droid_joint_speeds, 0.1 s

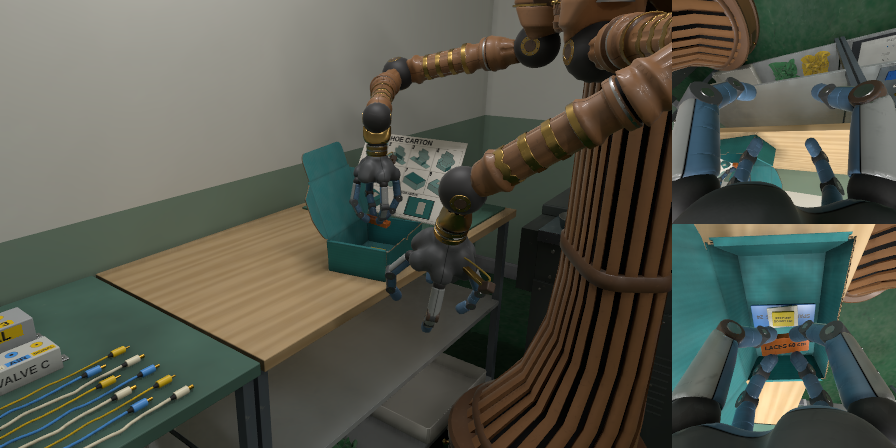R joints 32 80 -107 116 74 -80 -24, 539 -36 138, -1 -1 -100, -35 94 0, 37, tips 0 -27 178, 25 -2 177, -2 29 177, -30 3 177. L joints 96 98 -127 122 101 -40 -84, 423 468 129, 13 -37 -92, 11 93 -36, 109, tips 0 64 179, 64 0 179, 0 -64 179, -65 0 179. Torso joints 461. Base. Camera 516 1480 642, 9 -94 -33, -100 -9 -1

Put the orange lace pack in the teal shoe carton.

[-0.04, -0.21, -0.20, -0.20, -0.24, 0.13, -0.05, 0.89, 0.000, 0.000, 0.000, 0.000, 0.000, 0.000, 0.000, 0.000, 0.000, 0.000, 0.000, 0.000, 0.00, -0.01, 0.00, -0.01, 0.01, -0.01, -0.01, 0.44, 0.000, 0.000, 0.000, 0.000, 0.000, 0.000, 0.000, 0.000, 0.000, 0.000, 0.000, 0.000, 0.000, 0.000, 0.000, 0.00]
